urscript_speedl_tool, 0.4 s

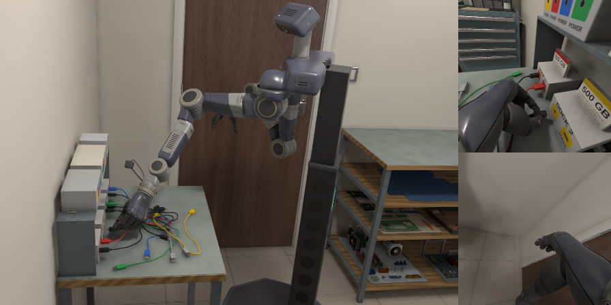R 33 700 2129, 0 100 0, -95 0 30, 96, tips 15 -12 123, 21 106 124, 4 106 125, -13 107 122, -28 104 102. L -308 794 1320, -63 76 -14, -22 0 98, 1, tips 14 -35 124, 16 -57 126, 6 -45 63, -10 -43 56, -22 -42 50. Base. Camera 834, 3 36 93, 100 -8 0

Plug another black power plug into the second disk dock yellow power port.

speedl(in_tool([0.000, 0.000, 0.000, 0.00, 0.00, 0.00]), a=5) # right
rq_move(0) # right
set_thumb([0.000, 0.000, 0.000]) # right
set_index([0.000, 0.000, 0.000]) # right
set_middle([0.000, 0.000, 0.000]) # right
set_ring([0.000, 0.000, 0.000]) # right
set_little([0.000, 0.000, 0.000]) # right
speedl(in_tool([0.020, 0.007, 0.015, 0.18, 0.00, -0.21]), a=5) # left
rq_move(255) # left
set_thumb([0.000, 0.000, 0.000]) # left
set_index([0.000, 0.000, 0.000]) # left
set_middle([0.000, 0.000, 0.000]) # left
set_ring([0.000, 0.000, 0.000]) # left
set_little([0.000, 0.000, 0.000]) # left
set_base([0.000, 0.000, 0.000])
